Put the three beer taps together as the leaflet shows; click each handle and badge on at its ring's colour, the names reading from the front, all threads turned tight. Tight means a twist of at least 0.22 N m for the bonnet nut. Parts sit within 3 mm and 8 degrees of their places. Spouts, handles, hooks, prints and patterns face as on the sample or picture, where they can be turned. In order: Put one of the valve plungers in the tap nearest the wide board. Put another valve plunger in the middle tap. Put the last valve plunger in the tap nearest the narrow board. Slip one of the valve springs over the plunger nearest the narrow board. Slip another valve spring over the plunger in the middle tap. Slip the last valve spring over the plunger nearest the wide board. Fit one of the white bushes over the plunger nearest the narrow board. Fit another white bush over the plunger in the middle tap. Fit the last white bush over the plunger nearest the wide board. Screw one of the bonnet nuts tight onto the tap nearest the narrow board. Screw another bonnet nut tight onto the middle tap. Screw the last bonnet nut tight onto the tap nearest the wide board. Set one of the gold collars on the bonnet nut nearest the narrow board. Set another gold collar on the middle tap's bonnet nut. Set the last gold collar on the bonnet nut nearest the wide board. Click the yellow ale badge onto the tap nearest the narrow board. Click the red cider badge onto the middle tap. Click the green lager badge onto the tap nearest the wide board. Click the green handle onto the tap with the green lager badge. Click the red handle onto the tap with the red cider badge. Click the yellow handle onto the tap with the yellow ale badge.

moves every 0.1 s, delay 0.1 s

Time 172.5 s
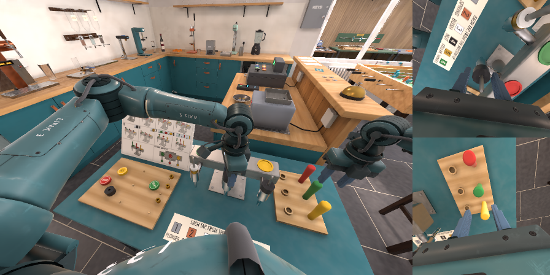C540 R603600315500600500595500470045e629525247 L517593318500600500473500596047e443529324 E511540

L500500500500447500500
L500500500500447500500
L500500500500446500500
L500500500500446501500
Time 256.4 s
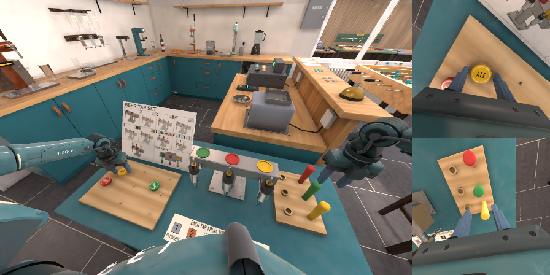C540 R603601315500600500595500470045e629526247 L396638355499599512599500511056e378547286 E511540

L500500500500500500460
L500500500500500500460
L500500500500500500460
L500500500500500500490
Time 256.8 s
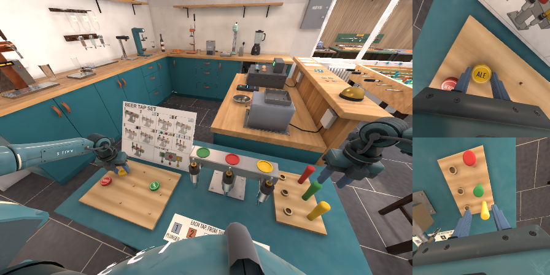C540 R603601315500600500595500470045e629526247 L396638355499599512599500511042e378547286 E511540

L500500500500500500490
L500500500500500500490
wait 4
L500488500
L502475500
L508463499500501500500
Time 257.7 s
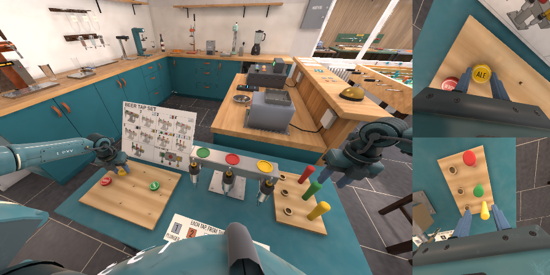C540 R603601315500600500595500470045e629526247 L396635355499599512599500511041e376546284 E511540

L517456498500502500500
L527456497500502500500
L535461495500503500500
L541468494499503500500
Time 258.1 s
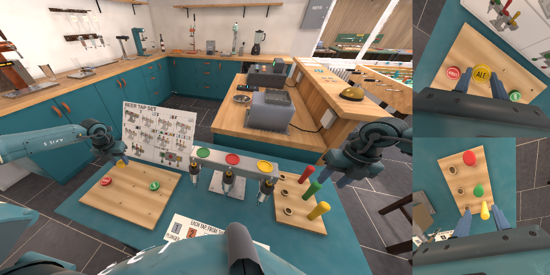C540 R603601315500600500595500470045e629526247 L403619354499599512600500508041e375542282 E511540

L546472494499503500500
L548477493500503500500
L550480493500503500500
L552483493500504500500e515496524
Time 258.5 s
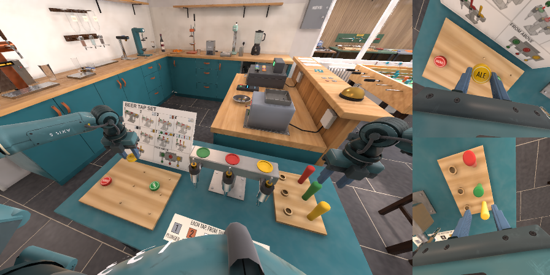C540 R603601315500600500595500470045e629526247 L424605351499599512600501504041e378541288 E511540

L553485493500504499500
L552488493500504499500
L552489492499504500500
L552489493499504500500
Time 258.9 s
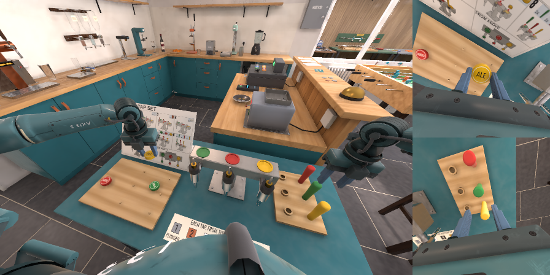C540 R603601315500600500595500470045e629526247 L446599348500599512600500498041e387540299 E511540

L553489493500504499500
L553489493500504499500
L553489492500504500500
L553490492500504500500
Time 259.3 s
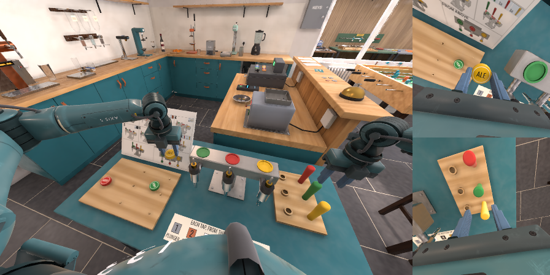C540 R603601315500600500595500470045e629526247 L469594345501599512600500492041e402540312 E511540

L553490493500504500500
L552489493500504500500
L552489493500504499500e543491517
L552489493500504499500e546491515
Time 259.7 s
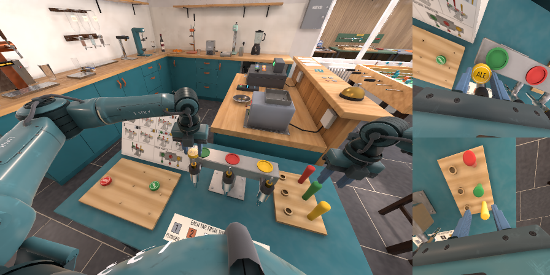C540 R603601315500600500595500470045e629525247 L492590342501599512599501486041e420538321 E511540

L552490493500504500500
L553490492500503500500
L553490493500503499500
L553492493501503499500
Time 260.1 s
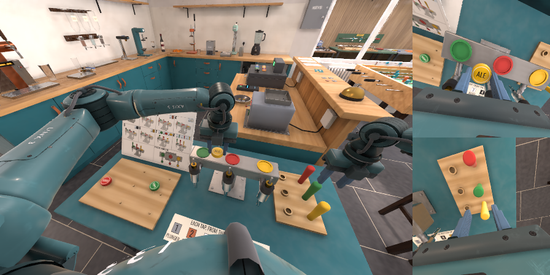C540 R603601315500600500595500470045e629526247 L515585338502599511598500481041e442535324 E511540

L553495493501503500500
L553498492500503500500
L552501493500503499500
L549508493501503499500
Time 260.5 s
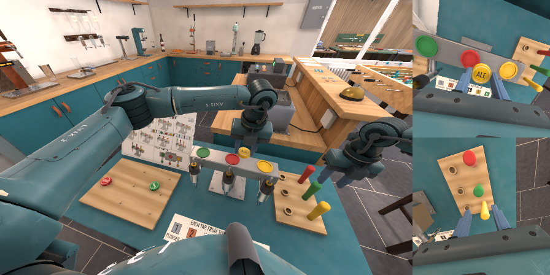C540 R603601315500600500595500470045e629526247 L538584335502599511597500477041e465534321 E511540

L541516495
L527522496500501499500
L513523499500501499500
L504515501
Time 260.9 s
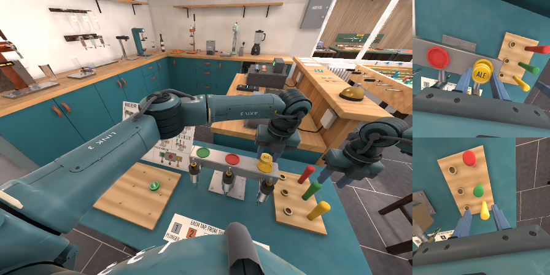C540 R603601315500600500595500470045e629526248 L553591333503599511597500474041e477538317 E511540

L500505500
hold
hold
hold
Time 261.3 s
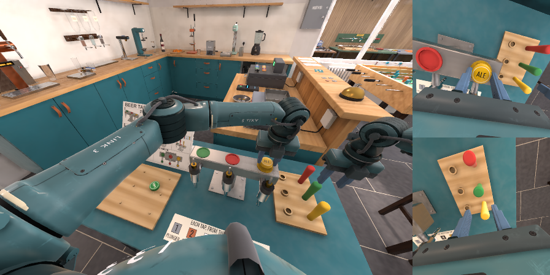C540 R603601315500600500595500470045e629526247 L553593333504599512597500474041e477539317 E511540

hold
L500502499
L500504498500499500500
L500508498
L500510499
L500511500
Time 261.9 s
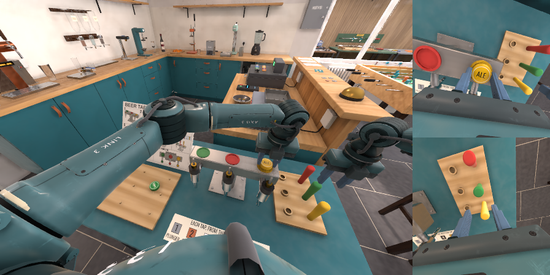C540 R603601315500600500595500470045e629526247 L553596332503599512597500475041e477540317 E511540

L500513500
L500517500
L500521500499500501500
L500522500
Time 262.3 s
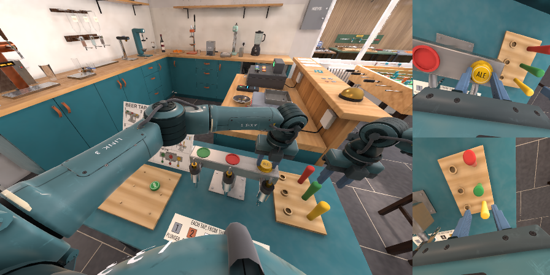C540 R603601315500600500595500470045e630526248 L554597333504599513597499475041e477541317 E511540

hold
hold
L500515500
L500510500
L500504500
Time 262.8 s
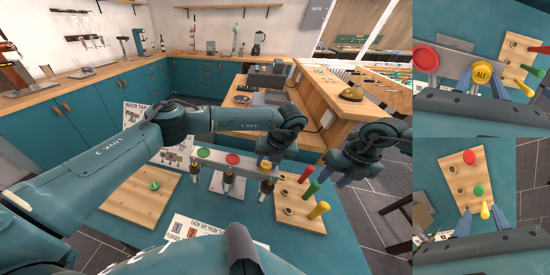C540 R603601315500600500595500470045e630526248 L553597333503599513597500475041e477540317 E511540

L500500500
L500499500
hold
hold
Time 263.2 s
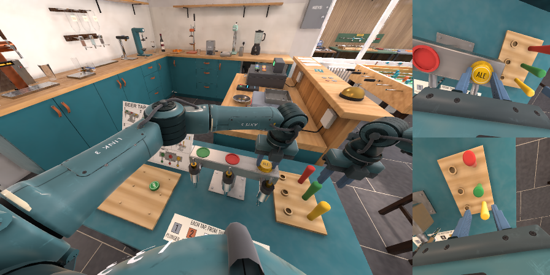C540 R603601315500600500595500470045e629526247 L553597332503599512597500475041e477540317 E511540

hold
L500499500500500500515
hold
hold
hold
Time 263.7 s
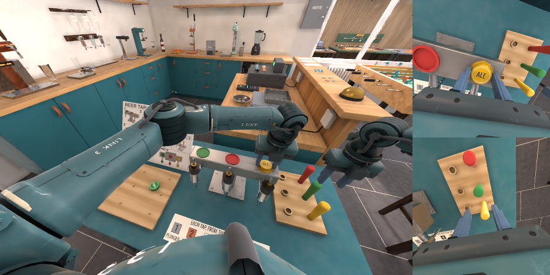C540 R603601315500600500595500470045e629526247 L553596332503599512597500475055e477540317 E511540

L500498500
L499488500
L496478501
L485474502500499500500
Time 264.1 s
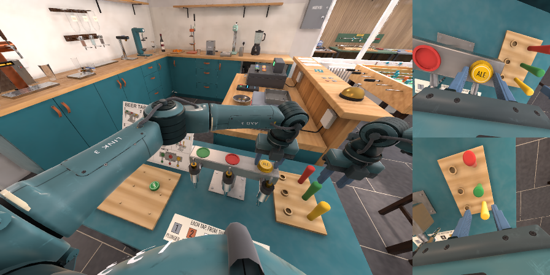C540 R603601315500600500595500470045e629526247 L553593332503599512597500475056e476537317 E511540

L472476502499498500500
L459482502499498500500
L450489503499498501500
L446495503499498501500
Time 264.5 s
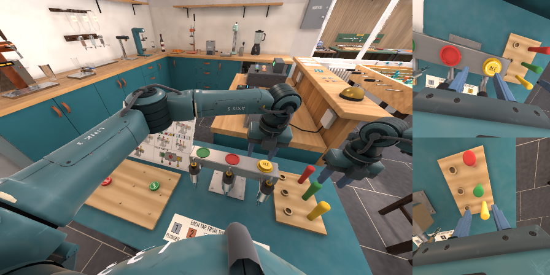C540 R603601315500600500595500470045e629526247 L539584333503599511597500477056e460533322 E511540

L447499503499498500500
L446503503498497500500
L446505503498497501500
L446506502498497501500
